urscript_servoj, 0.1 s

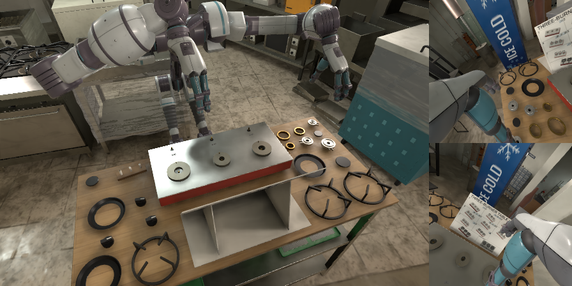R joints 128 39 -66 113 -109 103 -113, 690 -78 379, 0 0 -100, 100 0 0, 119, tips 21 -14 152, 33 129 154, 9 130 155. L joints 87 82 -37 116 73 -82 42, 647 476 253, -2 -5 -100, -98 -18 2, 119, tips 21 14 152, 33 -129 154, 9 -130 154. Torso joints 403. Base. Camera 1336 -237 817, -68 22 -70, 33 94 -2
servoj([2.2307, 0.6779, -1.1499, 1.9722, -1.9026, 1.7934, -1.9680]) # right
rq_move(0) # right
set_thumb([0.021, -0.014, 0.152]) # right
set_index([0.033, 0.129, 0.154]) # right
set_middle([0.009, 0.130, 0.155]) # right
servoj([1.5150, 1.4380, -0.6434, 2.0302, 1.2827, -1.4240, 0.7280]) # left
rq_move(0) # left
set_thumb([0.021, 0.014, 0.152]) # left
set_index([0.033, -0.129, 0.154]) # left
set_middle([0.009, -0.130, 0.154]) # left
set_torso([0.403])
set_base([0.000, 0.000, 0.0000])

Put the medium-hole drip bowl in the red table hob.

servoj([2.2329, 0.6773, -1.1488, 1.9706, -1.9014, 1.7945, -1.9689]) # right
set_index([0.033, 0.130, 0.154]) # right
servoj([1.6266, 1.4422, -0.8156, 2.0220, 1.2447, -1.3726, 0.7576]) # left
set_torso([0.401])
